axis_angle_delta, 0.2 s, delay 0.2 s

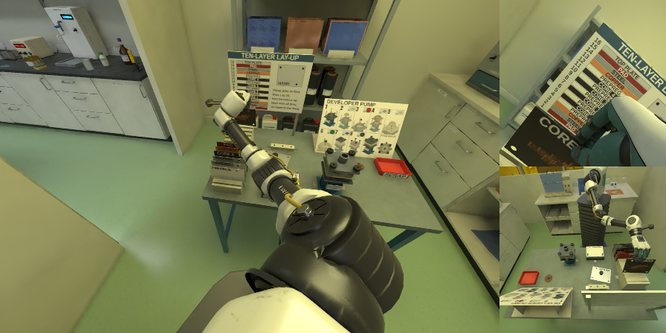R 574 -661 284, 24 -43 -87, 49 -72 49, 0, tips 16 42 124, 21 53 126, 5 52 124, -12 51 121, -27 50 109. Base. Head -52 46. Camera 43 -69 706, 43 -54 -72, -78 -62 0

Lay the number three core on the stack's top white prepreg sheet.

position: -4.2 0.8 1.9; rotation: -0.88 -0.47 0.06 16.9; thumb: 0.4 3.4 -2.0; index: -0.2 -2.3 -1.2; middle: 0.0 -0.7 -0.4; ring: 0.0 -0.2 -0.1; little: -0.1 0.1 0.1
base: 0.0 0.0 0.0
